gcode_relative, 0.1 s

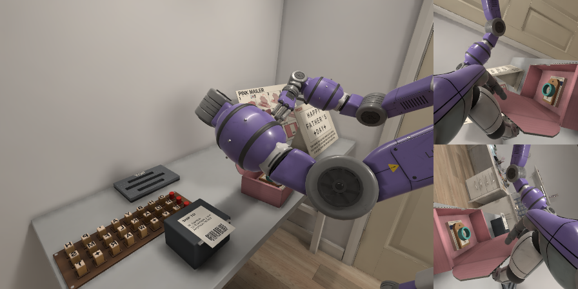R 575 -100 184, 35 47 -81, -50 83 26, 32, tips 15 15 124, 15 79 126, 6 43 74, -10 40 66. L 569 109 184, 37 -45 -81, 47 85 -26, 32, tips 15 -15 124, 15 -79 125, 6 -44 74, -10 -40 66. Base. Camera 252 673 449, 56 -73 -39, -79 -61 1

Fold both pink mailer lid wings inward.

T1 G91 G1 X-0.7 Y0.5 Z-0.9 A-0.1 B-0.2 C-3.2 S31.8
T2 G91 G1 X-0.4 Y-0.9 Z-1.4 A0.0 B-0.3 C3.2 S31.8
